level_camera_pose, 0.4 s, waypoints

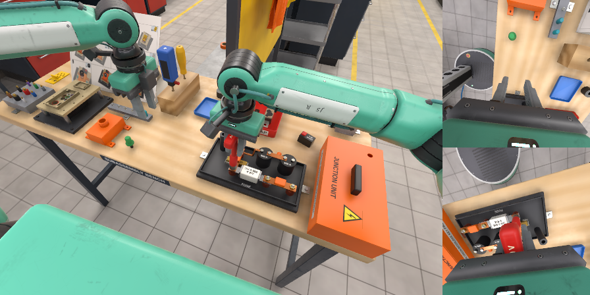R 34 422 345, 0 100 0, -89 0 45, 21. L -197 372 440, 0 100 -1, 39 0 92, 34. Base. Camera 542, 0 77 64, 100 0 0
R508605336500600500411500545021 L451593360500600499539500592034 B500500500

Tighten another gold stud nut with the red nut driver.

R509605336500600500484500599000
